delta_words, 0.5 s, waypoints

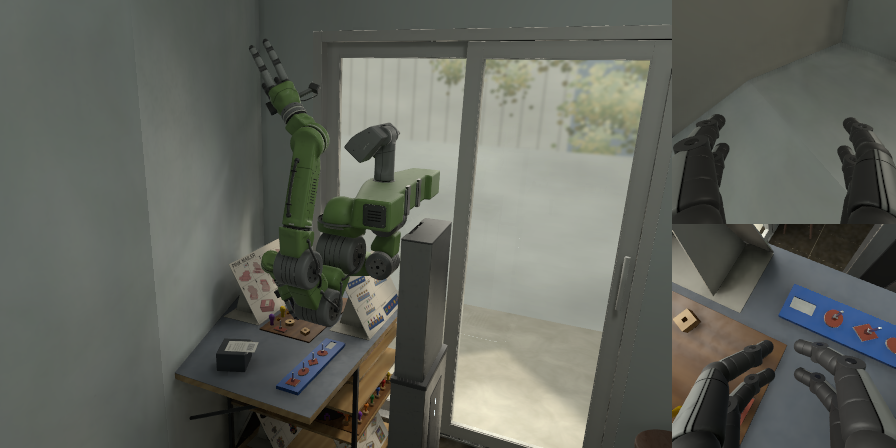R -128 963 1975, 47 88 0, 0 0 -100, 22, tips 18 -19 147, 18 19 147, -18 19 147, -18 -19 147. L -178 -4 1402, -47 -68 56, 8 60 80, 126, tips 18 74 147, 18 -74 147, -18 -74 147, -18 74 147. Base. Camera 1099, 0 28 96, 100 -2 0

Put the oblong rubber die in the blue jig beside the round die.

R left 60 up 20 away 54 tipaway 1 cw 35 tipleft 4 open 1t500500500i500500500m500500500r500500500 L left 1 away 1i500500500m500500500r500500500 B500500500
